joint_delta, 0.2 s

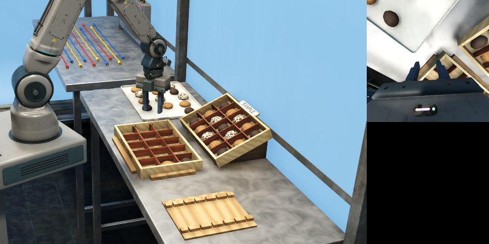R joints 19 21 7 123 -5 36 -32, 458 -92 932, 1 -1 -100, 41 -91 1, 43. Torso joints 523. Base. Camera -678 -1529 1706, 61 68 -41, 76 -65 4

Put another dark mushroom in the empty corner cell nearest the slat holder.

R435524508463499514572500 B500500500
